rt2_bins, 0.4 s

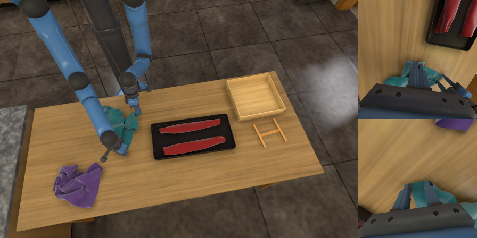R 632 0 20, -1 -1 -100, -51 -86 1, 37. L 443 125 120, 24 0 -97, 97 -1 24, 2. Base. Camera 1021 279 1121, -44 6 -90, 17 99 -2

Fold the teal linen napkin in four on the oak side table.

0 126 124 127 128 128 128 150 128 128 128 128 128 128 247 128 128 128
